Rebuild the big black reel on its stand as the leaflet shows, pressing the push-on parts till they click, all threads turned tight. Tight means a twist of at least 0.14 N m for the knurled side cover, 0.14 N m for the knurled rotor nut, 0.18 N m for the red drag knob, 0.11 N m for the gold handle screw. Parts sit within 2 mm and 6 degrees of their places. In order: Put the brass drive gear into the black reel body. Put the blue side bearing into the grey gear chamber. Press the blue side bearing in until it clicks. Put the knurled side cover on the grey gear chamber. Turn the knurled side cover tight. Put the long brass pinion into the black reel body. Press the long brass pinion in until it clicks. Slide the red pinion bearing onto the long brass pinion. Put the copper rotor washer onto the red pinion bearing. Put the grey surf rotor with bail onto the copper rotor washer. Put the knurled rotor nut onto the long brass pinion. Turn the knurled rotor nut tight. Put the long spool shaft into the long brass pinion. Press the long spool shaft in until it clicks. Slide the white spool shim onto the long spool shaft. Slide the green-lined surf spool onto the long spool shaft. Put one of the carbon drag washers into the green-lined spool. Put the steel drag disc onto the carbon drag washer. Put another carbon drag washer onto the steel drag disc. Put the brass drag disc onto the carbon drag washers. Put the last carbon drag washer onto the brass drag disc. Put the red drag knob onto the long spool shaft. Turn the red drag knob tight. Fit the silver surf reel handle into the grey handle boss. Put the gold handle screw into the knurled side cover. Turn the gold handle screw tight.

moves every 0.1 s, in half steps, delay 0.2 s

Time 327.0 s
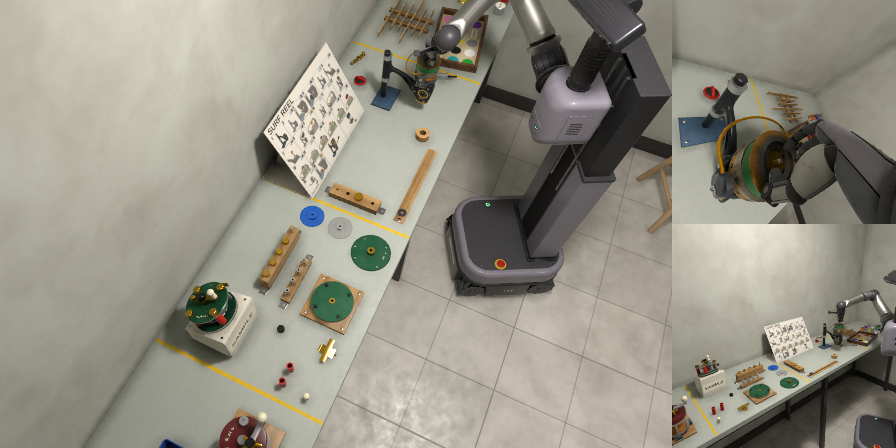C560 R576819592500600500491500600017t513518590i514559591m505537553r491536546e634761617

hold
R500486491t499490501i498510501m500499503r500498503
R498470481500494500500i498511501m500500505r500497505e500494491
R490456453500484500500t499490501i498511501m500500505r500498506e492484476
R485452423500472500500t500501500i500501500m500500505r500499505e483478458
R480452393500462500500t501505499i501496499m500500505r500500504e476472441
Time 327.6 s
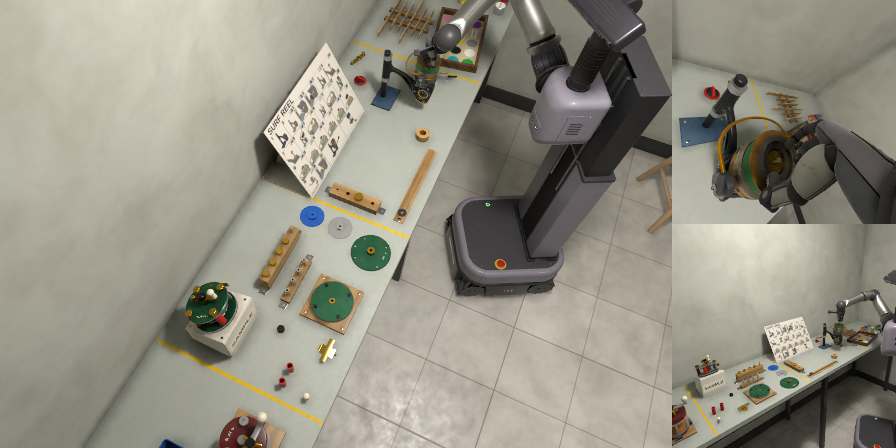C560 R576817591500600500491500600027t513511591i513566592m505537556r492535549e634761617

R478458376500456500500r500500503e473474430
R475474368500452500500e466480426
R474494366500452500500i500499500e462488425
R475520368500452500500e457498426
R475542373500454500500e454506427
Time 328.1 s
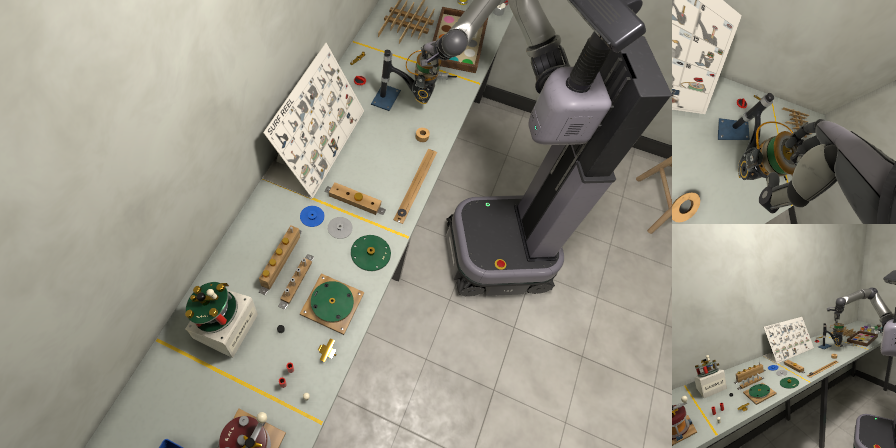C560 R572809572500600500467500594025t513513590i514565591m505537562r492534555e630756606

R477560378500456500500e451514428
R477572383500458500500e450522430
R477578385499458502500e452528431
R478582388499460502500e453534429
R480584389497460501500
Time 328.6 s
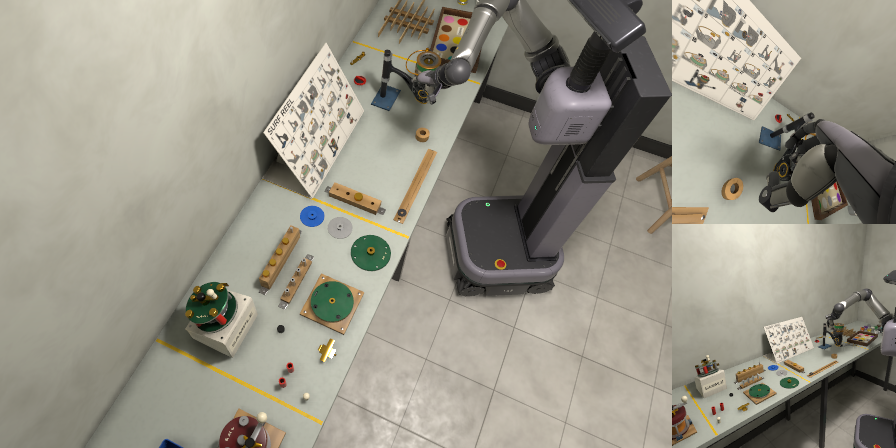C560 R567817547500600501439500579024t514514590i513565591m505537562r491534555e620757591

R480584389498460499500
R480584389498460499500
R479584391500460500500e465554424
R479584391499460502500e469558424
R479582391499458502500e471566425
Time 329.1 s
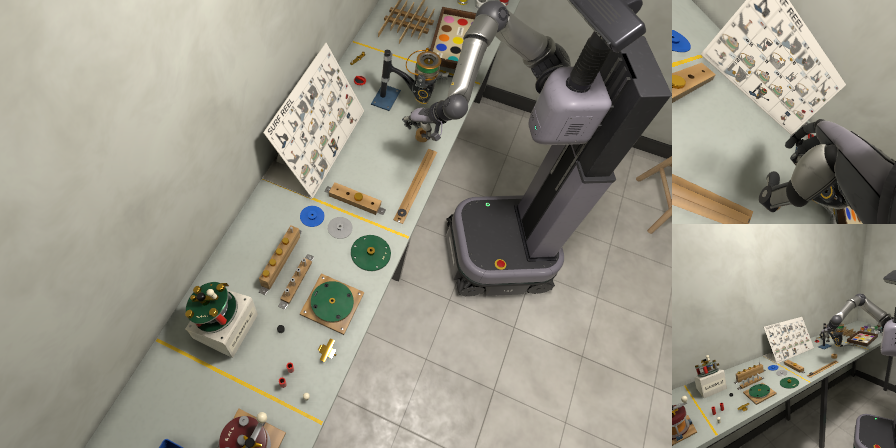C560 R563834524501600500419500559024t514514590i513565591m505537562r491534555e612765575

R479582391499458502500
R480582389499460502500
R479582391499460502500
R479582391499460502500
R478580397500462500500e499592428
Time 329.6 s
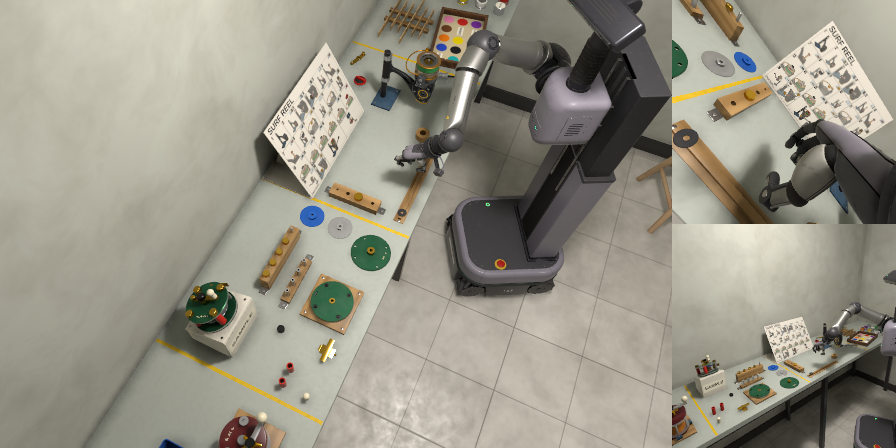C560 R558851502500600501406500534024t514514590i513565591m505537562r491534555e606777559

R481574405500464500500
R484564429497474501500
R491550455497484501500
R495532479499492502500e503536486
Re501520498
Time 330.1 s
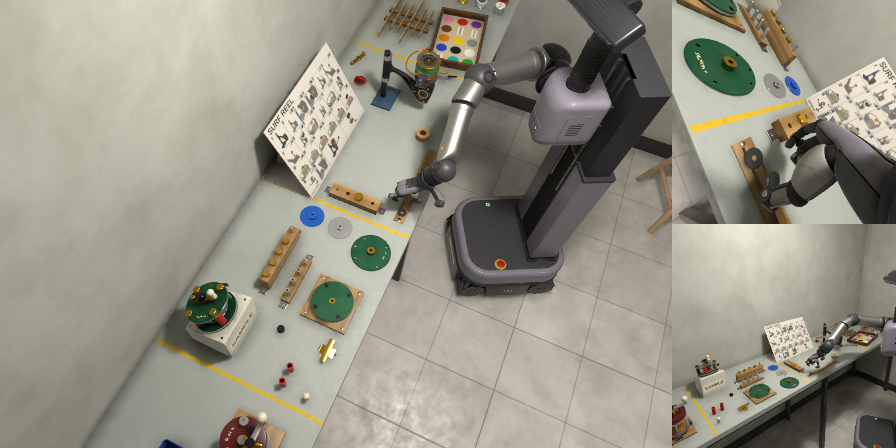C560 R554868481501600500400501508024t514514590i513565591m505537562r491534555e607797543

hold
hold
hold
hold
hold
